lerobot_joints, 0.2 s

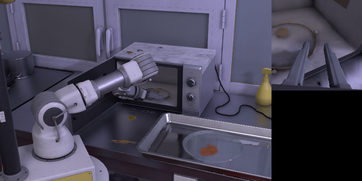R joints 85 75 57 100 27 -70 119, 423 -560 870, 25 -87 -42, -96 -27 0, 30. Torso joints 272. Camera -1095 114 1611, 86 -32 -39, -36 -93 -3
{"j1.pos": 85.2, "j2.pos": 75.3, "j3.pos": 56.6, "j4.pos": 100.2, "j5.pos": 27.3, "j6.pos": -69.5, "j7.pos": 119.5, "grip.pos": 37, "t1.pos": 271.6}

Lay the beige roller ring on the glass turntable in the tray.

{"j1.pos": 84.1, "j2.pos": 76.8, "j3.pos": 56.3, "j4.pos": 94.3, "j5.pos": 29.5, "j6.pos": -65.1, "j7.pos": 117.1, "grip.pos": 37, "t1.pos": 271.6}
